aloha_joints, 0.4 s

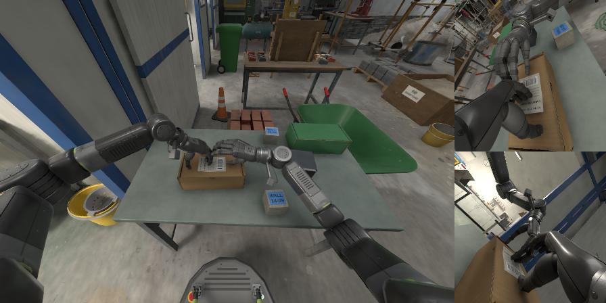R joints 33 22 -33 86 113 -52 -86, 490 20 136, 26 76 -60, -5 63 77, 70, tips 16 8 123, 22 94 125, 4 94 125, -12 91 122, -28 93 108. L joints 72 43 -74 99 84 -63 -16, 475 114 114, -4 9 -100, -38 92 9, 65, tips 15 -7 124, 21 -86 126, 4 -88 125, -13 -87 122, -27 -89 109. Torso joints 290. Base. Head 0 45. Camera 92 1 600, 68 0 -73, 0 -100 0
[1.254, 0.742, -1.298, 1.722, 1.460, -1.099, -0.275, 0.67, 0.015, -0.007, 0.124, 0.021, -0.086, 0.126, 0.004, -0.088, 0.125, -0.013, -0.087, 0.122, -0.027, -0.089, 0.109, 0.575, 0.379, -0.575, 1.506, 1.976, -0.901, -1.501, 0.73, 0.016, 0.008, 0.123, 0.022, 0.094, 0.125, 0.004, 0.094, 0.125, -0.012, 0.091, 0.122, -0.028, 0.093, 0.108, 0.290, 0.000, 0.000, 0.000, 0.000, 0.777]

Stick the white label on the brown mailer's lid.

[1.264, 0.721, -1.314, 1.718, 1.445, -1.121, -0.264, 0.71, 0.015, -0.008, 0.124, 0.023, -0.091, 0.125, 0.003, -0.090, 0.126, -0.013, -0.087, 0.122, -0.027, -0.089, 0.109, 0.574, 0.385, -0.578, 1.503, 1.968, -0.902, -1.493, 0.96, 0.020, -0.009, 0.120, 0.021, 0.106, 0.123, 0.004, 0.091, 0.125, -0.012, 0.091, 0.122, -0.027, 0.093, 0.108, 0.289, 0.000, 0.000, 0.000, 0.000, 0.776]
